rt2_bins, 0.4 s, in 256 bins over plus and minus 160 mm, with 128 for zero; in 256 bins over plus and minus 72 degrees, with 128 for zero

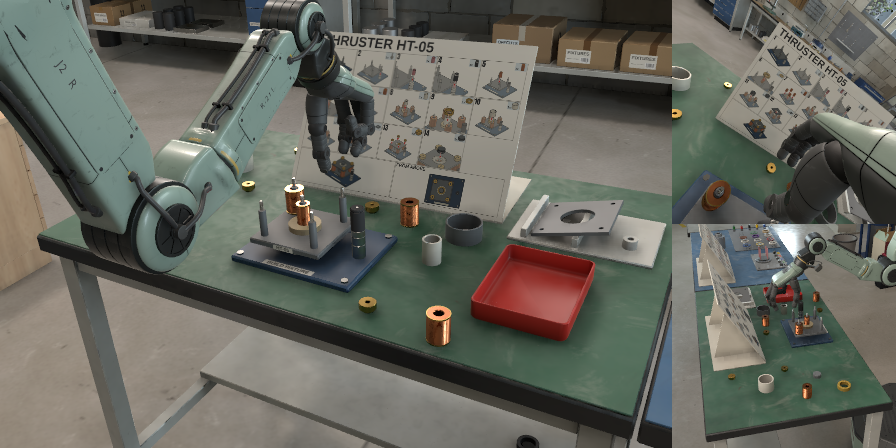R 630 157 140, 0 1 -100, 97 22 0, 54, tips 20 19 149, 31 92 150, 8 93 150, -13 48 79. Base. Camera -88 -589 565, 61 64 -47, 71 -71 -5

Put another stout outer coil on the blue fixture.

0 179 81 104 128 128 131 135 128 128 128 128 128 128 128 128 128 128 128 128 128 128 128
